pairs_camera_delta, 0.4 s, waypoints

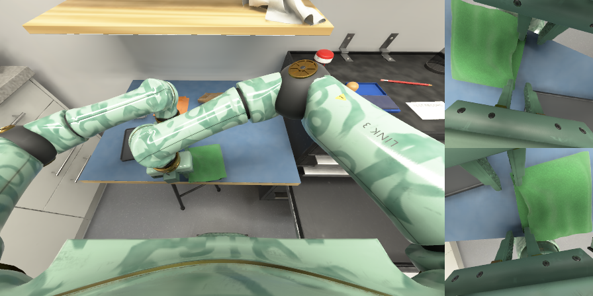R -134 89 484, 3 46 89, 99 -16 4, 23. L -146 6 535, 7 67 74, -99 15 -4, 23. Base. Head 0 58. Camera 1301, 0 -53 -85

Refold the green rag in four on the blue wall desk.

R: position x=-2 y=-4 z=-6 rotation rx=-0.2 ry=-0.4 rz=+0.2 | L: position x=-1 y=-4 z=-6 rotation rx=+0.0 ry=-0.4 rz=+0.3 grip=+1 | base forward=+0 left=+0 turn_left=+0.0
